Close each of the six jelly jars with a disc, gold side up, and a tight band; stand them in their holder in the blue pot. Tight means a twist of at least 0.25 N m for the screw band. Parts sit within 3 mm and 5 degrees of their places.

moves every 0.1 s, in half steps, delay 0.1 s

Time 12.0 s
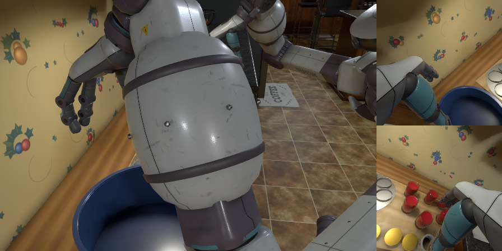C530 R528575490500600500406500534119t521486652i530630654m506630655e602587561 L465558352500600500594500466119t521514652i530370654m506370654e524594286

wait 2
R500502500 L500500500
Re506498502 Le506498496
L500502500
Re510490501 Le511492491
Re512492503 Le511492489
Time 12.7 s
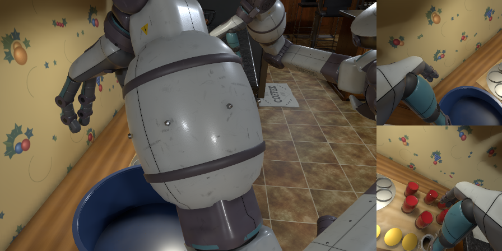C530 R528575490500600500406500534119t521486652i530630654m506630655e603586561 L465558352500600500594500466119t521514652i530370654m506370654e525594285

Re514486503 Le515486489
R500504500e514490503 Le515490489
Re516486503 Le517486487
Re518486503 Le517486487
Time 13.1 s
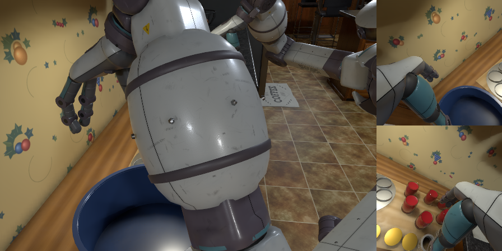C530 R528575490500600500406500534119t521486652i530630654m506630655e605584562 L465558352500600500594500466119t521514652i530370654m506370654e527591283

Re520482503 Le519482485
Re520480503 L500502500e521480485
Re520480503 Le521480485
Re520480503 Le521480485
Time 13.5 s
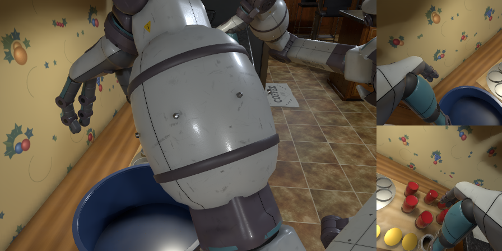C530 R528575490500600500406500534119t521486652i530630654m506630655e609581562 L465558352500600500594500466119t521514652i530370654m506370654e531588280

Re520480503 L498502500e521480485
Re520480503 Le521478485
Re520480503 Le521478487
Re520478503 Le523476484
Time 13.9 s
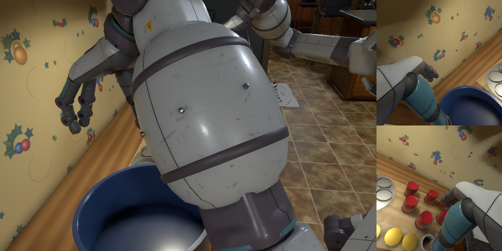C530 R528575490500600500406500534119t521486652i530630654m506630655e613576563 L465559352500600500594500466119t521514652i530370654m506370654e535584277

Re520476503 Le523476484
Re520478501 Le521476487
Re520476501 Le523474486
Re522472501 Le523470484
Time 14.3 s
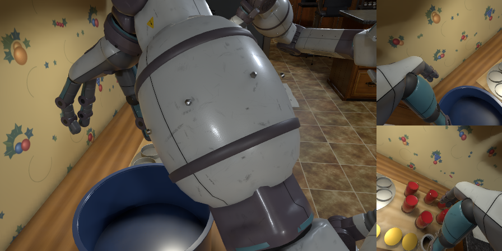C530 R528575490500600500406500534119t521486652i530630654m506630655e617572563 L465559352500600500594500466119t521514652i530370654m506370654e539579274

Re522472501 Le523470484
R500502500e522474501 Le523470486
Re522472499 Le523468486
Re522470499 Le523466486
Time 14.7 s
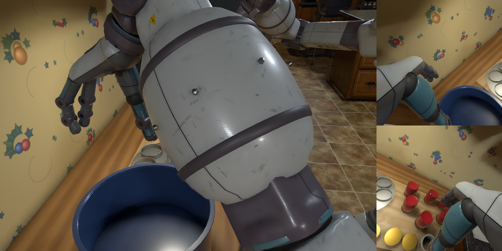C530 R528575491500600500406500534119t521486652i530630654m506630655e621566563 L465559352500600500594500466119t521514652i530370654m506370654e544573271

R500500500e522470499 Le523468488
Re522468499 L500500500e523466488
Re522466497 L500498500e523464488
R500498500e522468497 Le523466490
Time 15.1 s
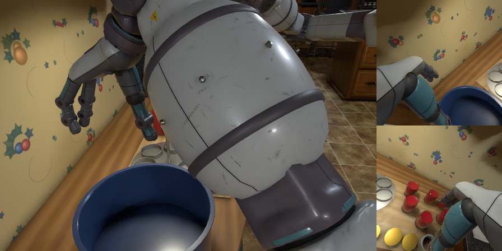C530 R528575490500600500406500534119t521486652i530630654m506630655e626560563 L465559352500600500594500466119t521514652i530370654m506370654e548566268

Re520472497 Le520472493
Re516478497 L500498500e516478493
Re512484497 Le510482495
R500496500
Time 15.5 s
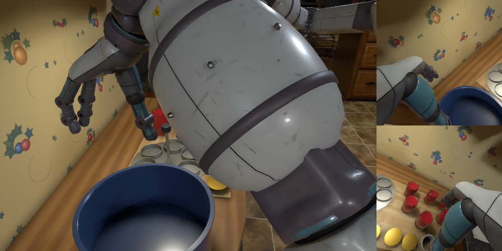C530 R528575490500600500406500534119t521486652i530630654m506630655e629554562 L465559352500600500594500466119t521514652i530370654m506370654e552560267

Re506488500 Le506490498
L500498500
hold
hold
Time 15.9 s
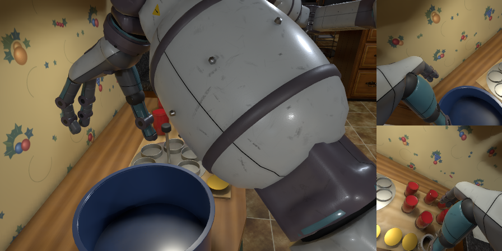C530 R528575490500600500406500534119t521486652i530630654m506630655e631552562 L465558352500600500594500466119t521514652i530370654m506370654e554558266

hold
hold
hold
E502501
E517511
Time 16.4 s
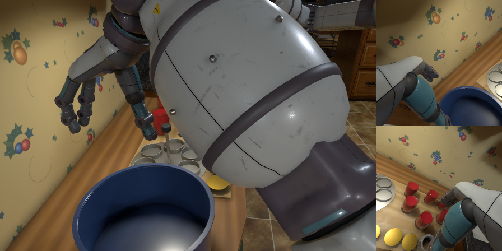C530 R528575490500600500406500534119t521486652i530630654m506630655e631552562 L465558352500600500594500466119t521514652i530370654m506370654e554558266

E542528
E564542
E567545
E549532
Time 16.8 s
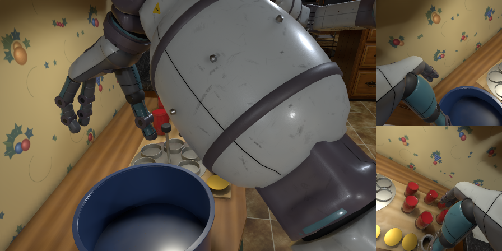C530 R528575490500600500406500534119t521486652i530630654m506630655e631552562 L465558352500600500594500466119t521514652i530370654m506370654e554558266

hold
hold
hold
hold
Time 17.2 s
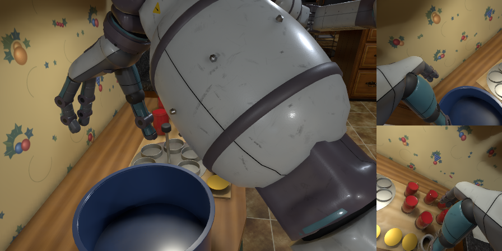C530 R528575490500600500406500534119t521486652i530630654m506630655e631552562 L465558352500600500594500466119t521514652i530370654m506370654e554558266

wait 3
B500498500
B501494499
B502489499
B502484498
B503480497
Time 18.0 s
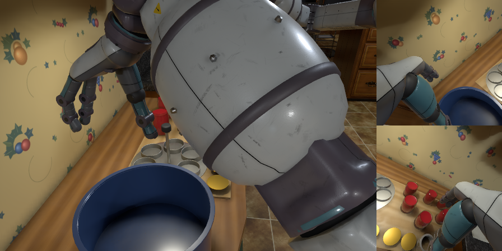C530 R528575492500600500406500534119t521486652i530630654m506630655e631552564 L465558354500600500594500466119t521514652i530370654m506370654e554558268

B504476497
B504473497
B504469496
B505466495
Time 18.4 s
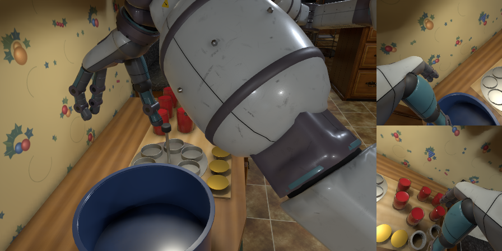C530 R531575503500600500406500535119t521486652i530630654m506630655e634552573 L466558365500600500594500465119t521514652i530370654m506370654e555558278

B506464495
B506462496
B505461496
B505460495
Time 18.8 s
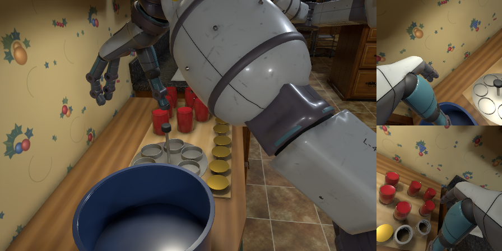C530 R535575519500600500407500536119t521486652i530630654m506630655e640552588 L469558383500600500593500464119t521514652i530370654m506370654e556558294

B506460495
B506459495
B506460495
B506461495
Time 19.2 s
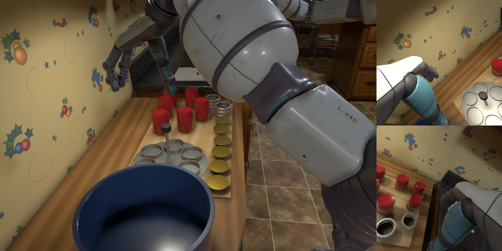C530 R540575537500600500407500537119t521486652i530630654m506630655e646552604 L472558401500600500593500463119t521514652i530370654m506370654e558558312

R500500500 B506464495
B505466496
B504469496
B504472496
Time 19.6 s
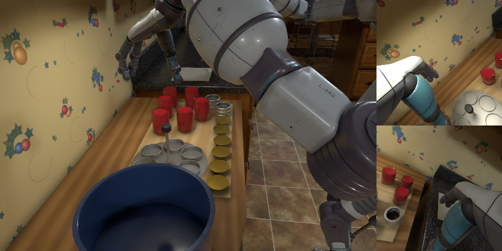C530 R545575554500600500408500538119t521486652i530630654m506630655e652552620 L475558419500600500592500462119t521514652i530370654m506370654e560558328

B504475497
B503479497
B502483498
B502488498
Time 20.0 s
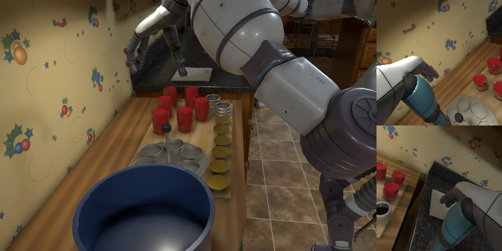C530 R549575565500600500408500539119t521486652i530630654m506630655e656552630 L478558431500600500592500461119t521514652i530370654m506370654e561558340

B501493499
hold
hold
hold
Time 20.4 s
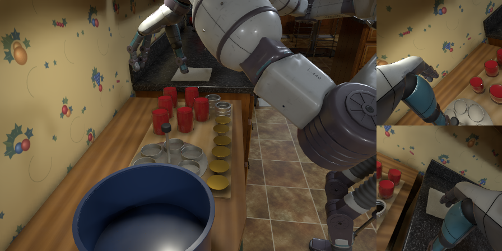C530 R550575569500600500408500540119t521486652i530630654m506630655e658552634 L479558436500600500592500460119t521514652i530370654m506370654e562558344

hold
hold
hold
hold
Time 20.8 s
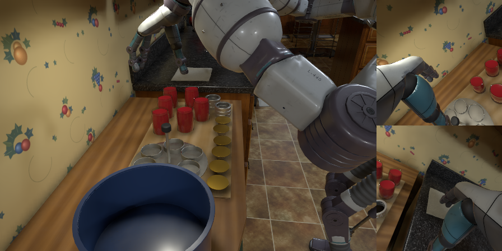C530 R550575569500600500408500540119t521486652i530630654m506630655e657552633 L479558435500600500592500460119t521514652i530370654m506370654e562558343

R499500496498500500500
R499502492496502501500
R498504489492504501500
R498506488488504500500e502500500
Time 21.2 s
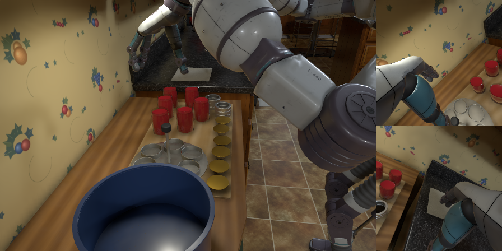C530 R550575568500600498408500540119t521486652i530630654m506630655e657553633 L479558435500600500592500460119t521514652i530370654m506370654e562558343

R497508481484506499500e502498500
R496508477480508501500e504500501
R495508471476510500500e502502500
R495510469474512500500e504504503
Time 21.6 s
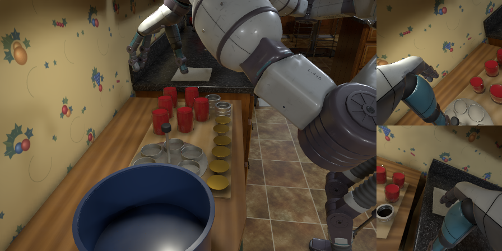C530 R549576564499599488410505544119t521486652i530630654m506630655e658553633 L479558435500600500592500460119t521514652i530370654m506370654e562558343

R494508464470514499500e504502503
R494510463466516498500e504506501
R495506459462518498500e504508499
R495506457458518495500e506508499
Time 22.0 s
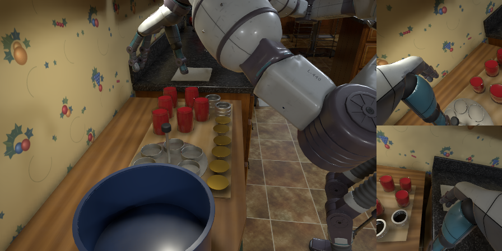C530 R548578556498595468415515550119t521486652i530630654m506630655e658553633 L479558435500600500592500460119t521514652i530370654m506370654e562558343

R495502455456522495500e506506501
R494502452453524492500e506506501
R494500450449526489500e504508499
R492492452447530487500e506506499
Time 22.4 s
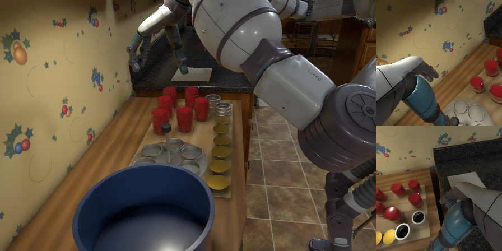C530 R547578545494581441424534555119t521486652i530630654m506630655e658555633 L479558435500600500592500460119t521514652i530370654m506370654e562558343

R491492454444532483500e506508499
R491488456442534480500e506508499
R489486460439536476500e504510499
R488482464438538473500e506508499
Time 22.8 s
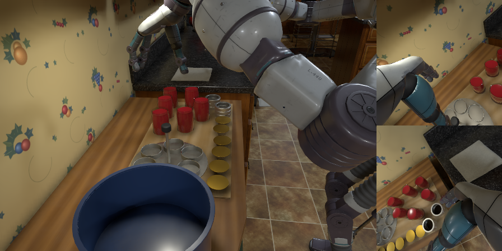C530 R545575535486554417441563551119t521486652i530630654m506630655e659556633 L479558435500600500592500460119t521514652i530370654m506370654e562558343

R485480467436538469500e506508499
R484478473435540465500e506508499
R482478477434540461500e506510499
R479478482432542458500e506510499
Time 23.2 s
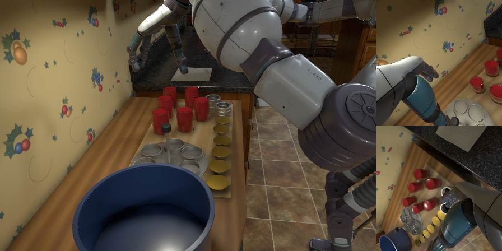C530 R541570527468518407470591528119t521486652i530630654m506630654e660558633 L479558435500600500592500460119t521514652i530370654m506370654e562558343

R476476488431542454500e506508499
R477480494429540450500e506508501
R476482500428540447500e506506501
R473484506428540445500e506506501
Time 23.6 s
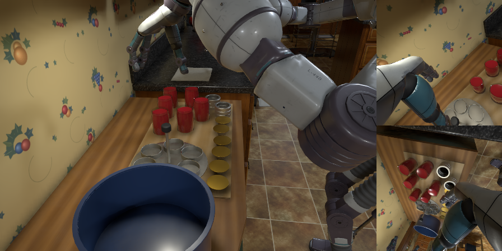C530 R535564525443489419503599484119t521486652i530630654m506630654e661560632 L479558435500600500592500460119t521514652i530370654m506370654e562558343

R472484510428538443500e506504499
R474488512427536441500e504504499
R473492516425534439500e504502501
R473498518425534439500e504504501
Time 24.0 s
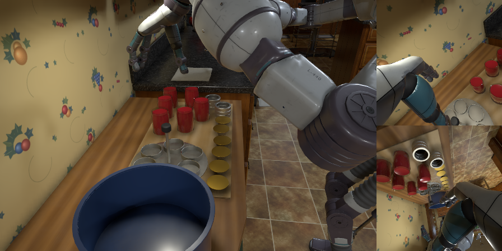C530 R528560528417482447527570434119t521486652i530630654m506630654e662560632 L479558435500600500592500460119t521514652i530370654m506370654e562558343

R472498520425532439500e504502501
R474504522423532438500
R476508524423530438500
R475510526423528438500
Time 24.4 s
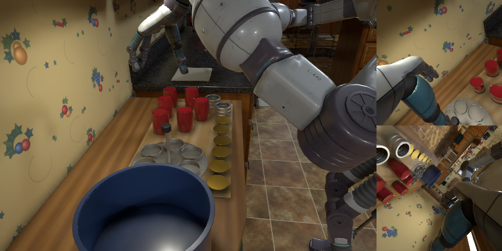C530 R522561533403501475525512404119t521486652i530630654m506630654e662560633 L479558435500600500592500460119t521514652i530370654m506370654e562558343

R477514529423528440500
R477516531424528443500
R479520531426528445500
R479520531426528447500
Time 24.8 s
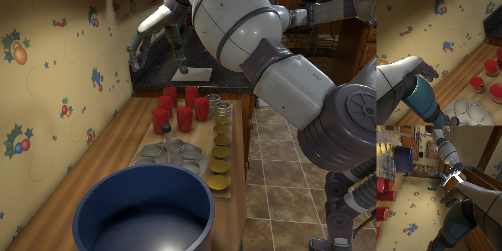C530 R517565539407533485497453412119t521486652i530630654m506630654e663559633 L479558435500600500592500460119t521514652i530370654m506370654e562558343

R481526531425530449500e504506499
R482528534429530454500e502504498
R484526536430530456500e504500501
R484532538432530458500e502502500
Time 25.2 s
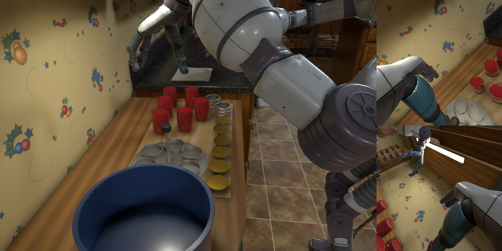C530 R514571546419556480459423450119t521486652i530630654m506630654e663559633 L479558435500600500592500460119t521514652i530370654m506370654e562558343

R486532538436530461500e502500500
R488532536439530463500e502500500
R490532537441530466500e502498500
R492536535444530468500e500500500
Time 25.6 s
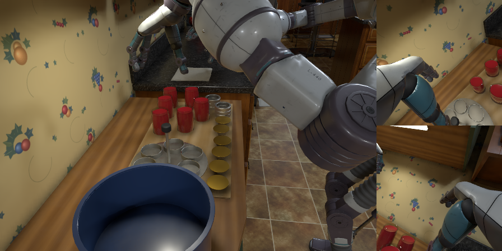C530 R511578553431564466432427499119t521486652i530630654m506630654e663559633 L479558435500600500592500460119t521514652i530370654m506370654e562558343

R494536536448532471500e500498502
R496536536452530474500e500498502
R498532534457530477500e500498500
R499532532461528479500e500498500
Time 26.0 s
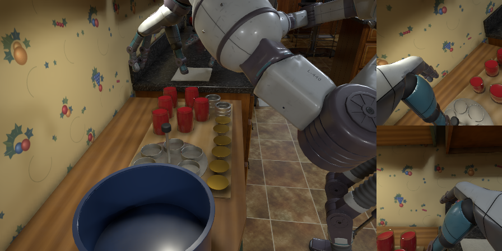C530 R510585560436562455423450540119t521486652i530630654m506630654e664558634 L479558435500600500592500460119t521514652i530370654m506370654e562558343

R501532531463526480500e500498500
R501532529466524482500e500498500
R504528527472524485500e500498500
R504526523476522486500e498496500
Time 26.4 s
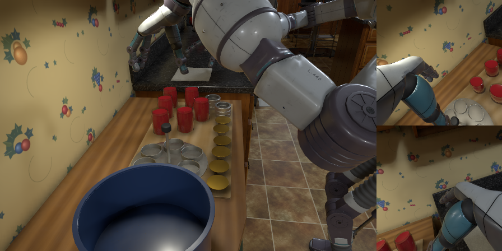C530 R511591567436558450428475565119t521486652i530630654m506630654e664558634 L479558435500600500592500460119t521514652i530370654m506370654e562558343

R505526519478518486500e498498502
R503518517482516489500e498498502
R504518515485514491500
R502510512489510494500
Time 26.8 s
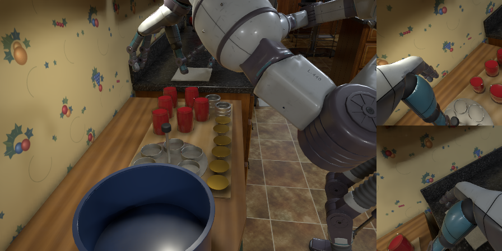C530 R512597571434556450436493577119t521486652i530630654m506630654e664558634 L479558435500600500592500460119t521514652i530370654m506370654e562558343

R503510509492508497500e500496500
R501506504496504497500
hold
hold
